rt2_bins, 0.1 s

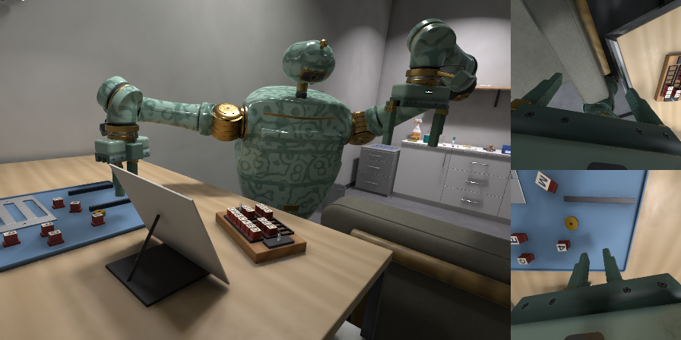R 394 -497 74, 0 1 -100, -80 60 1, 25. L 512 142 231, 0 0 -100, 0 -100 0, 110. Base. Camera 1079 -331 301, -95 20 -24, 19 98 6

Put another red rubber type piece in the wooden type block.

0 123 109 127 128 128 90 198 128 128 128 128 128 128 0 128 128 128
